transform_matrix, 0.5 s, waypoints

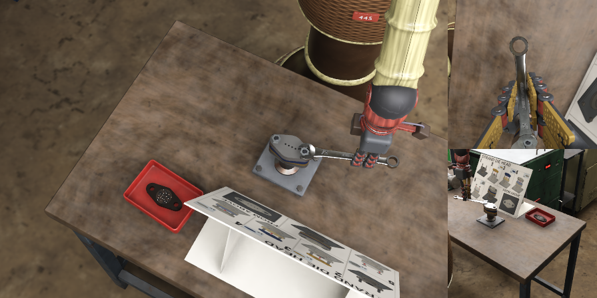R 560 15 129, -4 0 -100, 100 -3 -4, 17. Camera 1139 -167 1356, -41 -8 -91, -15 99 -2
matrix: 0.028 0.999 -0.044 0.560 1.000 -0.028 -0.004 0.015 -0.005 -0.043 -0.999 0.129; gripper: 0.017

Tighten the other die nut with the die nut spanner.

matrix: 0.419 0.908 -0.005 0.618 0.908 -0.419 -0.001 0.002 -0.003 -0.004 -1.000 0.131; gripper: 0.000
